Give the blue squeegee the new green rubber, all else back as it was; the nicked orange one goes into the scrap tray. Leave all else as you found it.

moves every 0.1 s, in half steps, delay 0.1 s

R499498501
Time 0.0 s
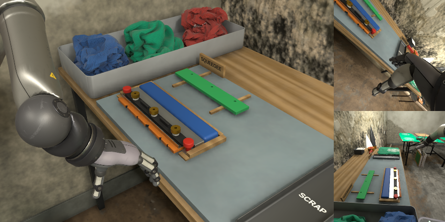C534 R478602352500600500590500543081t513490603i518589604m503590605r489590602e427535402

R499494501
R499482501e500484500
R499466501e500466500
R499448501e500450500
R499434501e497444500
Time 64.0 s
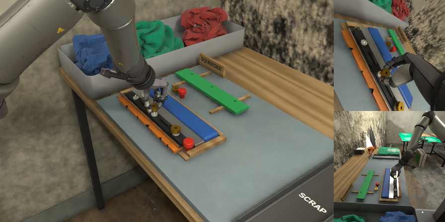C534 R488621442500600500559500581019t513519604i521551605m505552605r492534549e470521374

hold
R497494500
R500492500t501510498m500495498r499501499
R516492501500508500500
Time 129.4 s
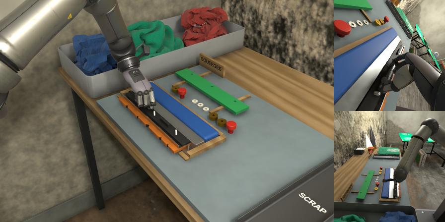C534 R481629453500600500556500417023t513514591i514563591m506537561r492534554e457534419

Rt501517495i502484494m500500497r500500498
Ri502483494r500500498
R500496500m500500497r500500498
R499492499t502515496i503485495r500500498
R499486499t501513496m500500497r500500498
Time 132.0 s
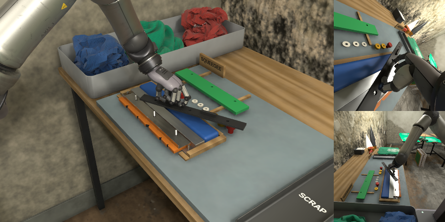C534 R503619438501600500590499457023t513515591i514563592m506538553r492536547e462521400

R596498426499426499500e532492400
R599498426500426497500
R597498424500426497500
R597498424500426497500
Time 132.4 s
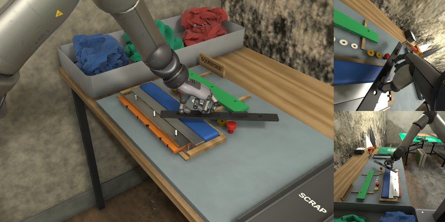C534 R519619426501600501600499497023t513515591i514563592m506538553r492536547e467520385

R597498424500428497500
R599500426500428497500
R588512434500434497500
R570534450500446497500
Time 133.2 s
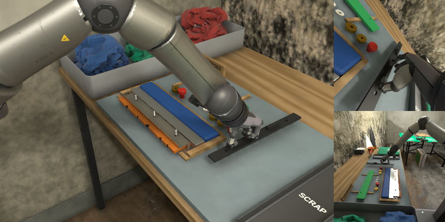C534 R543629408501600501584498555023t513515591i514563592m506538553r492536547e476530375

R497518500t500509498i501491498
Rt499500500i500499500
Rt500498500i500501500
Rt500497500i500503500
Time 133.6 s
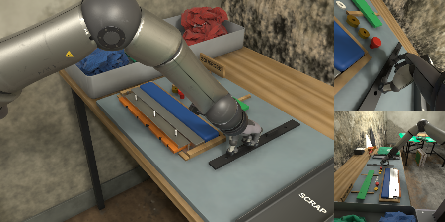C534 R543632408502600502583498555024t513515591i513564592m506538553r492536547e478535370

R499498501t499496500i500503500
Rt498496500i499504500
Rt499497500m500499502r500499502
Rm500500505r500499504
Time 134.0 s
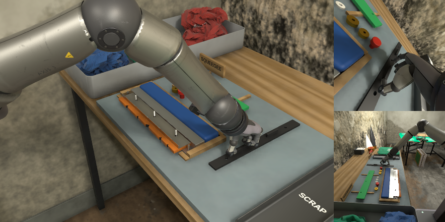C534 R543632408502600502583497555030t512510591i513568592m506538553r492536547e479535370

Rt501500499i500500499m500500506r500498506
Rm500500505r500499505
R497492500t501501500m500500505r500499504
R497482500r500500503
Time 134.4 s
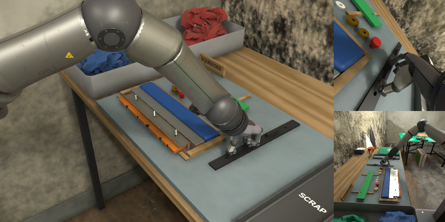C534 R543632408502600502584497555030t513510591i513568591m506537559r492534553e479535370

R499470501
R497464500m500500501
R499458501
R497452500
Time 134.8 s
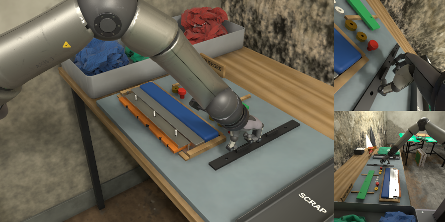C534 R543628408502600502583497555030t513510591i513568591m506537562r492534555e477532373

R499452501
R496456502
R497468503
hold
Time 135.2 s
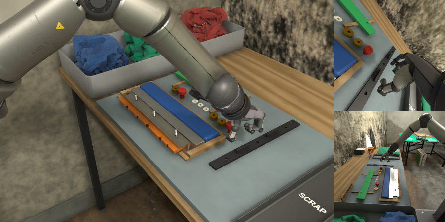C534 R543621408502600502584497555030t513510591i513568591m506537562r492534555e473527378

hold
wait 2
Ri500501502m500500501
R497498500t501497506i501506508m499500510
Rt501490512i502513513m498509528
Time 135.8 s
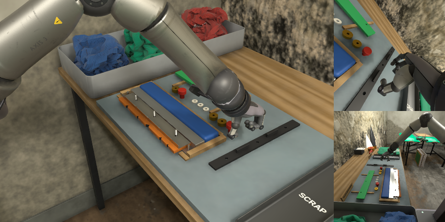C534 R543620408502600502584498555030t513510591i513569592m506537562r492534555e472525380

Rt501483512i504517511m499533540
Rt500484507i506513505m500550532
Rm501541516
Rt499495499i503502499m502526502
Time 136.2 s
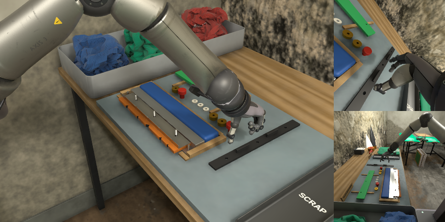C534 R543620408502600502584498555068t514495604i516588605m504563603r492534555e472525380

hold
hold
Rm500502500
Ri501503499
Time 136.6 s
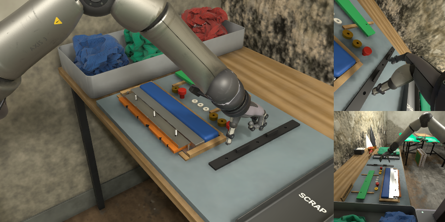C534 R543620408502600502584498555081t513490603i519586605m506589605r492534555e472525380

hold
R494498503t499510501i501496500m500494500
R480498509501500499500t499517501i500489500m500487500
R459500519m500487500
R431502531503500497500t500513500m500487500e505514361
R409502543503500494500t500514500i500492499m500488500e509540326
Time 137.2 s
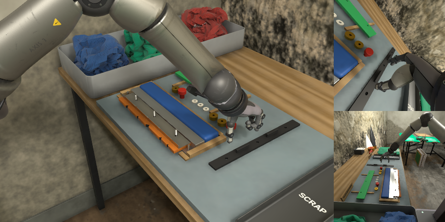C534 R541620409502600502584497555062t512504604i520577606m505579605r492534555e472524377

R391496553504498493500t500515500i500488500m500488500e508560336
R383490562505498489500t500513500i500488500m500488500e503558387
R376488569507500487500t500510500i500488500m500488500e503546433
R373492569507500487500t500502500i500488500m500489500
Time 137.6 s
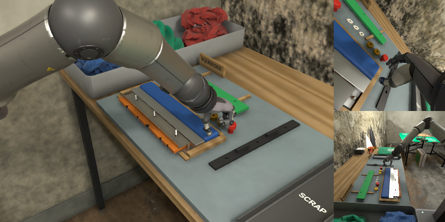C534 R525621416505600504583494555034t512519604i520566605m505565605r492534555e473531352

R373494569507500487500t500502500i500492500m500495500
R374498565507500490500t500503500i500495500m500496500
R376498564505500491500t501503499
R383500559505500491500t501512497i500495499m500494498r500500498
